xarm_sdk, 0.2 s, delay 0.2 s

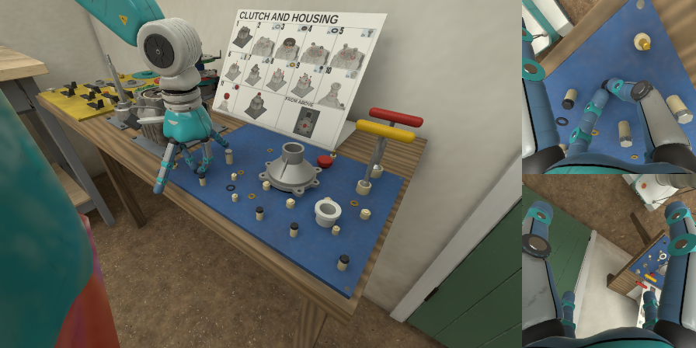R 383 -249 1301, 0 0 -100, 0 100 0, 126, tips 0 -73 123, 72 0 123, 0 72 123, -72 0 123. L 295 426 821, 1 1 -100, -25 97 1, 3, tips 0 7 124, 91 0 114, 0 -10 124, -91 0 113. Base. Head 47 37. Camera 135 63 1090, 54 58 -61, 73 -68 0
right.set_servo_cartesian([382.6, -249.0, 1301.1, 180.0, -0.1, -180.0])
right.set_gripper_position(850)
right.move_thumb(0.0, -72.6, 123.2)
right.move_index(72.4, 0.0, 123.3)
right.move_middle(0.0, 72.4, 123.3)
right.move_ring(-72.4, 0.0, 123.3)
left.set_servo_cartesian([295.2, 425.9, 821.3, 179.6, 0.5, -165.4])
left.set_gripper_position(22)
left.move_thumb(0.0, 7.1, 123.6)
left.move_index(90.5, 0.0, 113.5)
left.move_middle(0.0, -9.5, 123.6)
left.move_ring(-90.6, 0.0, 113.5)
base.move(0.0, 0.0, 0.0)
head.move(47.2, 37.4)

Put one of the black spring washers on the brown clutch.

right.set_servo_cartesian([382.7, -248.7, 1301.2, 180.0, -0.1, -180.0])
left.set_servo_cartesian([295.2, 428.6, 851.7, 179.6, 0.3, -166.1])
left.set_gripper_position(0)
left.move_thumb(0.0, 2.7, 121.3)
left.move_index(87.2, 0.0, 115.5)
left.move_middle(0.0, -2.5, 120.3)
left.move_ring(-87.2, 0.0, 115.5)
base.move(-0.3, 0.0, 0.0)
head.move(47.1, 37.4)
